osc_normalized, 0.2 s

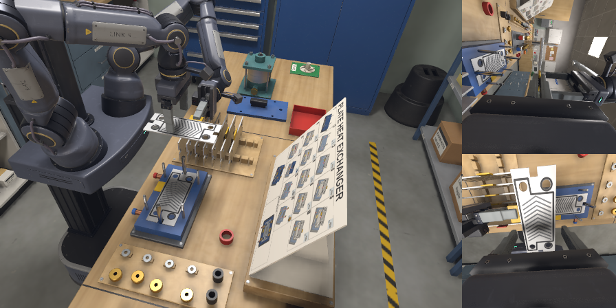R 379 -102 247, 0 0 -100, 1 -100 0, 92. L 417 -46 210, 1 -100 0, 0 0 100, 3. Base. Camera 668 -753 756, -15 72 -67, 97 24 4

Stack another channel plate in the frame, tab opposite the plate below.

[0.001, -0.002, -0.002, 0.000, 0.000, 0.000, -0.68, 0.001, -0.011, 0.001, 0.000, 0.000, 0.000, 1.00, 0.000, 0.000, 0.000]
